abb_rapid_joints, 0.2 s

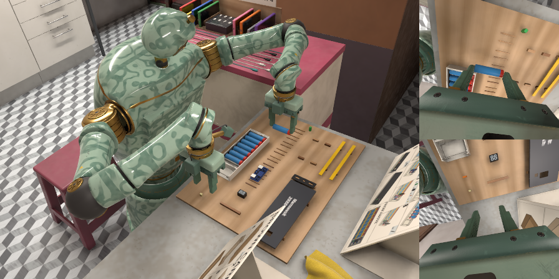R joints 120 48 -76 116 157 -134 -146, 468 -199 139, -1 0 -100, 100 -2 -1, 44. L joints 123 47 -93 118 139 -113 18, 481 186 73, 0 0 -100, 100 0 0, 64. Torso joints 152. Base. Camera 916 -653 851, -51 55 -66, 78 62 -8
T_ROB_R: MoveAbsJ [119.6,47.5,-76.2,116.5,157.4,-134.3,-146.5], vmax, fine, tool0;
T_ROB_R: g_MoveTo 43.9;
T_ROB_L: MoveAbsJ [123.0,46.6,-93.1,118.1,138.9,-112.6,18.3], vmax, fine, tool0;
T_ROB_L: g_MoveTo 63.9;
Set_torso [152.5];
Set_base [0.0,0.0,0.0];

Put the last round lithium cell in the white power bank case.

T_ROB_L: MoveAbsJ [124.2,37.2,-93.4,119.9,138.5,-108.4,26.5], vmax, fine, tool0;
T_ROB_L: g_MoveTo 52.9;
